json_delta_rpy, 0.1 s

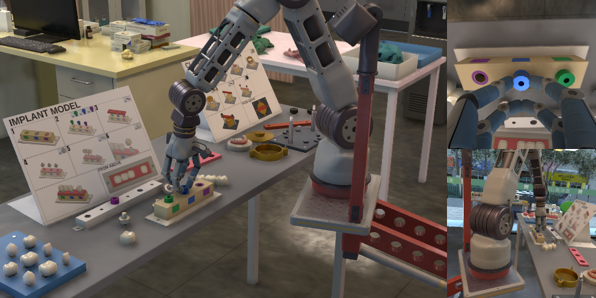R 692 256 68, 13 -5 -99, 33 94 0, 17, tips 18 -17 146, 18 17 146, -18 5 142, -18 -6 142. Base. Camera 82 1785 826, 28 -88 -37, -95 -30 0

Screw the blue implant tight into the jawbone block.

{"arm": {"position": {"x": -2.6, "y": -2.4, "z": 0.1}, "rotation": {"roll": -0.5, "pitch": -0.4, "yaw": -12.2}, "grip": 0.02}}
